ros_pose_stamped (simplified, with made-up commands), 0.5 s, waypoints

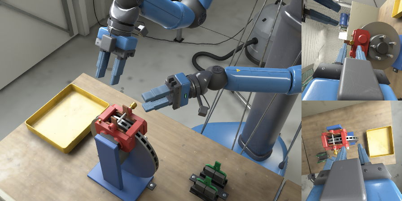R 626 -55 1117, 46 20 -87, 40 -91 0, 38. L 550 26 1046, 99 -11 0, 0 0 -100, 31. Base. Camera 860 550 1727, -35 -57 -74, -85 52 0
right_pose: {position: {x: 0.6261, y: -0.0549, z: 1.1166}, orientation: {x: -0.945, y: -0.200, z: -0.253, w: 0.053}}
right_gripper: {position: 0.0380}
left_pose: {position: {x: 0.5504, y: 0.0259, z: 1.0458}, orientation: {x: -0.474, y: 0.527, z: -0.526, w: 0.471}}
left_gripper: {position: 0.0312}
base: {forward: 0.0000, left: 0.0000, turn_left: 0.000}

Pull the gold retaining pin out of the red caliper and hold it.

left_pose: {position: {x: 0.5845, y: 0.0220, z: 1.0475}, orientation: {x: -0.471, y: 0.527, z: -0.525, w: 0.473}}
base: {forward: 0.0001, left: -0.0001, turn_left: 0.000}
